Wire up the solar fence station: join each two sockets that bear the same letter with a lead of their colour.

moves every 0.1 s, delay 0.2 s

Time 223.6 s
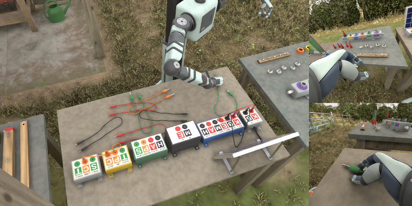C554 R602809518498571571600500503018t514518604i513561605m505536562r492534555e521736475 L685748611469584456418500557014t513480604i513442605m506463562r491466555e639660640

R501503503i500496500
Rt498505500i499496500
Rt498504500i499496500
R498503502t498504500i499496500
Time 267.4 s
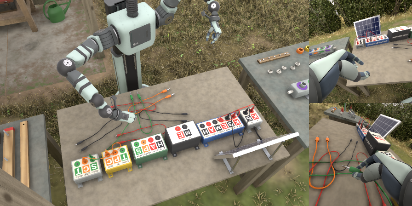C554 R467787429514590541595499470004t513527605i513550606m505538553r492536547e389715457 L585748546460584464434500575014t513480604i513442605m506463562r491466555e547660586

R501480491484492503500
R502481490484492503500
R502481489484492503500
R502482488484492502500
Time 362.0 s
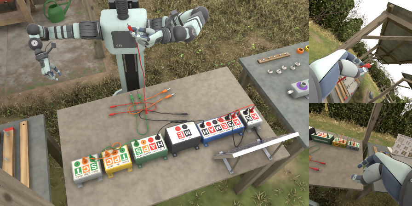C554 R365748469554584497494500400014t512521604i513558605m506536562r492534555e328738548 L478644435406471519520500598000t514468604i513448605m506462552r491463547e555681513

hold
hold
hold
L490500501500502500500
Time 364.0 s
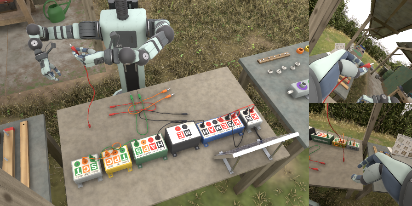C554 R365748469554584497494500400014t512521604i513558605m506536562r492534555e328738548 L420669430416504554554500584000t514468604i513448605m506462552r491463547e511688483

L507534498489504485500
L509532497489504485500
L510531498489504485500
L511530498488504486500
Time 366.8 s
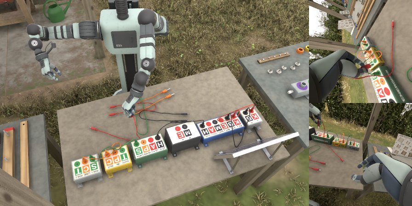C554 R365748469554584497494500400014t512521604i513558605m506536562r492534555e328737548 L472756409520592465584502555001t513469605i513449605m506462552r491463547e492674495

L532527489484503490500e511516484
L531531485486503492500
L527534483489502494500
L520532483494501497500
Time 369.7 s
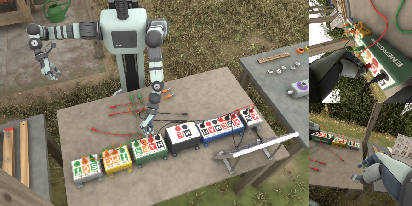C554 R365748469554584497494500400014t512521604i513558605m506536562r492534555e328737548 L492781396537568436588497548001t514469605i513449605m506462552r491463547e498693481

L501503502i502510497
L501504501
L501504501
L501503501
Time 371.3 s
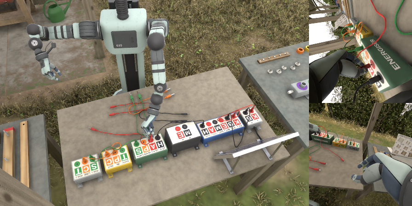C554 R365748469554584497494500400014t512521604i513558605m506536562r492534555e328737548 L493784396532567433588506548000t513468604i513448605m506462552r491463547e501696480

L502502501499500502500t504478490i504522490
L501500501
hold
hold
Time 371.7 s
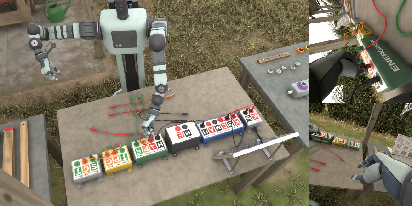C554 R365748469554584497494500400014t512521604i513558605m506536562r492534555e328737548 L493784396530567432587509548000t514467604i515448605m506462552r491463547e502696479

L501499502t502489496i501512496
L501498502t499500500i501500500
Lt500501500i500499500
L501498501500500499500
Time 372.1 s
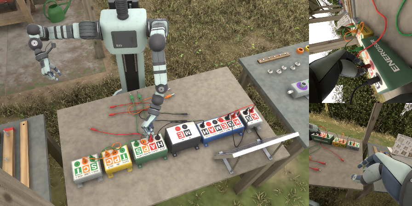C554 R365748469554584497494500400014t512521604i513558605m506536562r492534555e328737548 L493784397530567432587509548000t514468604i515448605m506462552r491463547e502696479

L500496500503500495500t500500499i500500499
L499494499505501491500t500501500i500499500
L499492499506500488500t500504500i500497500
L499492499506500488500e488493505
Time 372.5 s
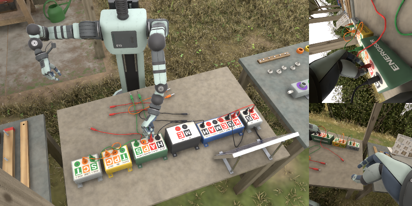C554 R365748469554584497494500400014t512521604i513558605m506536562r492534555e328737548 L493783396533567434588503548003t514470604i515446605m506462552r491463547e499694480

L499492499507500488500t500503500m500500502r500501501e494494504
L499493499506500489500t499504500i499500500m500501505r500501504e495496503
L500496501504500493500i498501500r500501504e496499501
Li498502500m500500505r500501504
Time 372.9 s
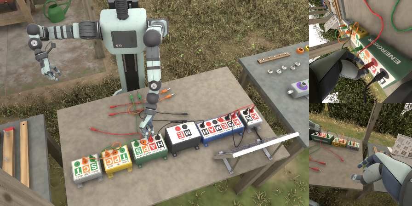C554 R365748469554584497494500400014t512521604i513558605m506536562r492534555e328737548 L493780396545566441587483547008t514473605i515443605m506462553r491464547e496691482

Lm500500505r500501504
L501499501r500501504
Lt500498500i500502500m499501503r500501504
L500500500t500495500i501505500
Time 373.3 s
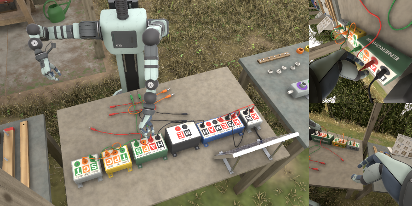C554 R365748469554584497494500400014t512521604i513558605m506536562r492534555e328737548 L492780396548566442586478547009t513476605i513445605m506463560r492466553e495691483

L500500499i501506500
L500500499t500495500i501506500
Lt499495500i500506500
Li500506500
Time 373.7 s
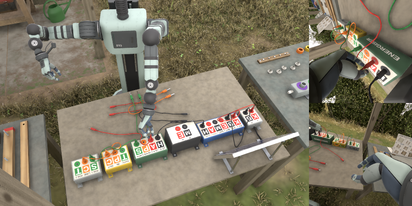C554 R365748469554584497494500400014t512521604i513558605m506536562r492534555e328737548 L492780395548566442586478547002t513472605i513450606m505464562r492466556e495692482

Lt500499500
Lt501492498i502509497r500500499
Lt502485495i503515494m501500498r500500497
Lt502480493i504518492m501500497
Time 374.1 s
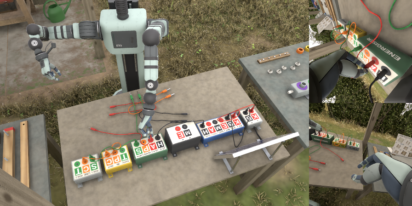C554 R365748469554584497494500400014t512521604i513558605m506536562r492534555e328737548 L492780395548566442586478547000t512470605i513453606m505464562r492466556e495692482

L502501502i503518492
L502504503m500500497r500500498
L502508503t502481492i504519492m500500497r500500498
L503512503t502480492r500500498
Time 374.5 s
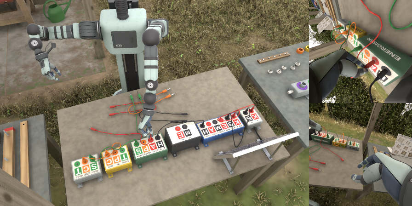C554 R365748469554584497494500400014t512521604i513558605m506536562r492534555e328737548 L492780395548566442586478547000t513469605i514454606m506464559r492466553e495692482

L504514503m500500497r500500498
L504516504r500500498
L505517504
L505521505m500499498r500499498
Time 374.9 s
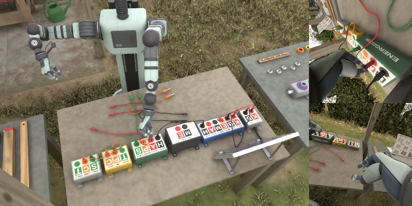C554 R365748469554584497494500400014t512521604i513558605m506536562r492534555e328737548 L492782395548565441586479547000t511468605i513454606m506464556r492466550e495693481

L506524506
L507524506
L508523506
L506517505m500499499r500499499
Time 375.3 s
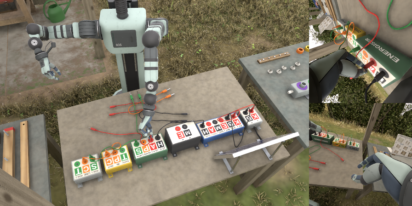C554 R364747470554584497494500400014t512521604i513558605m506536562r492534555e328737548 L492782395548563439586481547000t510468605i513454606m506463554r492465548e496694481

L504511504
L502504502
L501499502
L501499502
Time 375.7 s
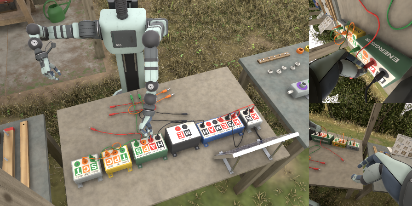C554 R365748469554584497494500400014t512521604i513558605m506536562r492534555e328737548 L492782395548565440586480547000t511468605i513454606m506462553r492464547e495693481

L501499502
hold
hold
Lt502482493r500499500
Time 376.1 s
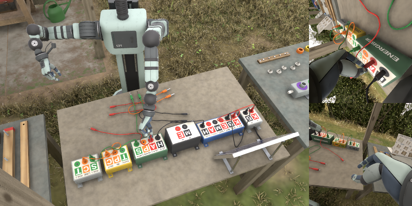C554 R365748469554584497494500400014t512521604i513558605m506536562r492534555e328737548 L492782395548566442586479547000t513467605i513454606m506462553r492464547e495693482

Lt501489496i502513495m500501502r500500501
Lt500502499i500499499m500500505r500501504
Lt500511500i499490499m500501508r500502508
Lt500512500i499488499
Lt500510500i499488499m500501504
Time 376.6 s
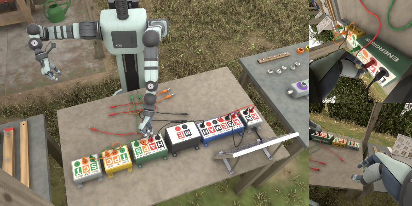C554 R365748469554584497494500400014t512521604i513558605m506536562r492534555e328737548 L492782395548566442586478547001t512471604i513451606m506462557r492465551e495693482

L500499501t500504500i500495500m500501502
hold
Li500501500
Li500501500
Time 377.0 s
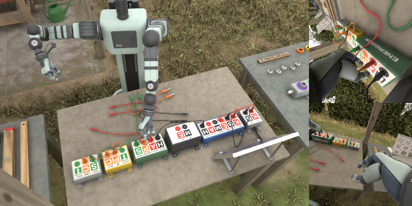C554 R365748469554584497494500400014t512521604i513558605m506536562r492534555e328737548 L492782395548566442586478547014t512480605i513441605m506464562r492466555e495693482

L501498502
L497492506e505493503
L493485510e507486506
L492480512502497501500e502483509
L491480512505494503500
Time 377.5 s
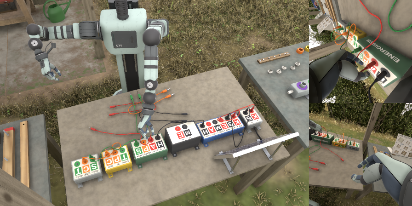C554 R365748469554584497494500400014t512521604i513558605m506536562r492534555e328737548 L491779397548566442586478547014t512480605i513442605m506464562r492466555e497689483

L493486508507491506500
L497493503509489508500
L500496500510487509500
L501496500510487510500
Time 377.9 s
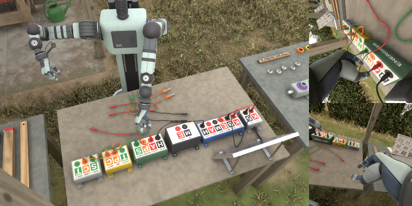C554 R365748469554584497494500400014t512521604i513558605m506536562r492534555e328737548 L487773401549574455581480555014t512480605i513442605m506464562r492466555e496684486

L501495501509487510500
L500495502508488510500
L499495502508488510500
L500496501508488511500
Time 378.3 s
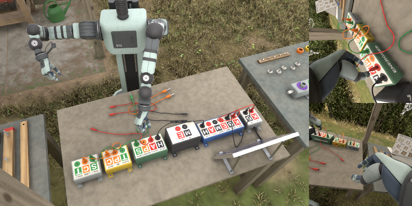C554 R365748469554584497494500400014t512521604i513558605m506536562r492534555e328737548 L487772401544586475572483567014t512480605i513442605m506464562r492466555e500685485

L500496501508488511500
L501496502507487511500
L501496502507487512500
L500496502506488512500
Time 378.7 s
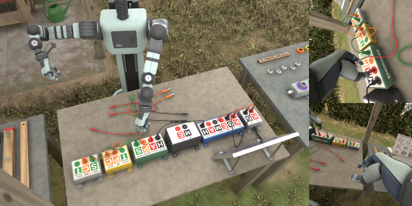C554 R365748469554584497494500400014t512521604i513558605m506536562r492534555e328737548 L486770402532595493561485578014t512480605i513442605m506464562r492466555e504686484

L501496502506488512500
L501496502505488513500
L501497503505488513500
L501497503504488513500
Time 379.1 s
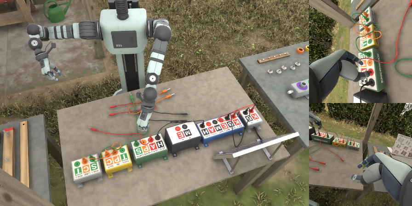C554 R365748469554584497494500400014t512521604i513558605m506536562r492534555e328737548 L486769403514599506549488586014t512480605i513442605m506464562r492466555e510688483

L501497503504488513500
L500497503504488514500
L500497504503488514500
L501497504502489514500
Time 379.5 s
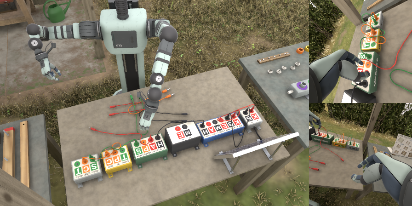C554 R365748469554584497494500400014t512521604i513558605m506536562r492534555e328737548 L485768404492599513535490593014t512480605i513442605m506464562r492466555e518689484

L501497504501489514500
L500498504501488514500
L500498504501488515500
L500498504500489515500
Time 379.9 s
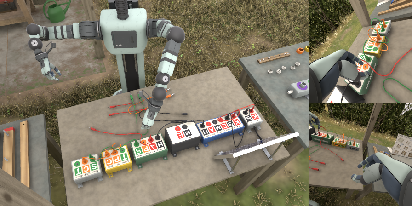C554 R365748469554584497494500400014t512521604i513558605m506536562r492534555e328737548 L484767405470594512519494598014t512480605i513442605m506464562r492466555e526690485

L500499505499489514500
L500500505499489514500
L500502505499489515500
L500503504498489515500
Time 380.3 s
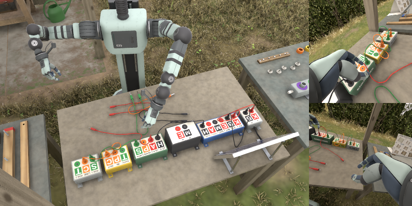C554 R365748469554584497494500400014t512521604i513558605m506536562r492534555e328737548 L483766406448586505504497600014t512480605i513442605m506464562r492466555e536693487

L501505503497489514500
L501504503497489513500
L501503502498493508500
L501500501499498503500
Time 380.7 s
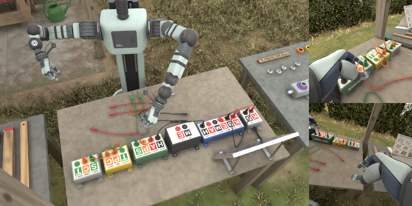C554 R365748469554584497494500400014t512521604i513558605m506536562r492534555e328737548 L482768407432573492488499599014t512480605i513442605m506464562r492466555e543698489

hold
hold
B500500499
B499501492
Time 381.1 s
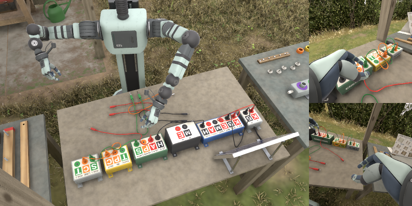C554 R365748469554584497494500400014t512521604i513558605m506536562r492534555e328737548 L482768407430571490486500599014t512480605i513442605m506464562r492466555e544699489

B498503480
B496505465
B495508451
B493509440
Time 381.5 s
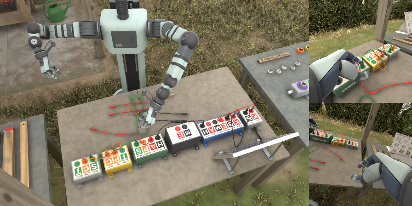C554 R361748475554584494489501401014t512521604i513558605m506536562r492534555e328737556 L475768406430571494492500600014t512480605i513442605m506464562r492466555e541699485

B493510433
B492511428
L501500501 B492512427
B492511429
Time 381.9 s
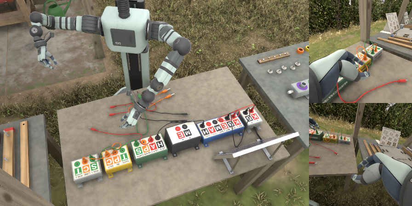C554 R350748498552584484469500405014t512521604i513558605m506536562r492534555e334738584 L448768408430571508511500599014t512480605i513442605m506464562r492466555e529699472

B493510433
B494509440
B495508451
B496505465
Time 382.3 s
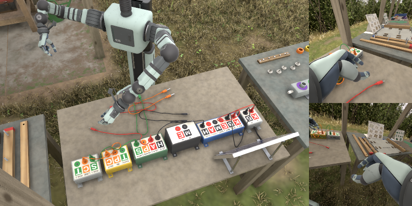C554 R344748523547584473451500413014t512521604i513558605m506536562r492534555e345737610 L422768415433571522531500595014t512480605i513442605m506464562r492466555e513699462

B498503479
hold
hold
hold
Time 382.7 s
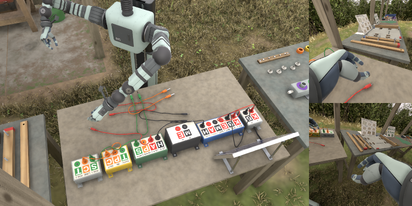C554 R343748532545584470444500417014t512521604i513558605m506536562r492534555e351737619 L413768419435571527538500592014t512480605i513442605m506464562r492466555e507699459

hold
hold
L503514501
L503530500
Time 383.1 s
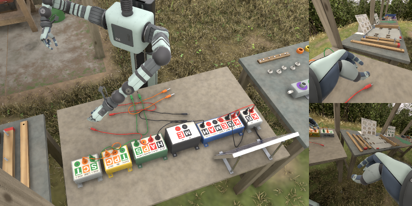C554 R343748532545584470445500417014t512521604i513558605m506536562r492534555e350737619 L413768419435571527538500593014t512480605i513442605m506464562r492466555e508699459

L503541500
L502544500
L501545501
L500541501
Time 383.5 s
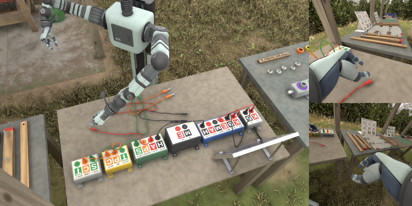C554 R343748532545584470445500417014t512521604i513558605m506536562r492534555e350737619 L413784419435571527538499592014t512480605i513442605m506464562r492466555e505709456

L499534502
L499526502
L499513501
hold
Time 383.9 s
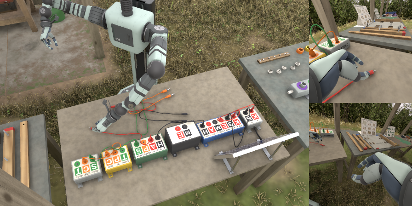C554 R343748532545584470445500417014t512521604i513558605m506536562r492534555e350737619 L412799419435571527538500592014t512480605i513442605m506464562r492466555e500720454

L501499501
hold
L501500501t500502500i500498500
L499504501499499500500
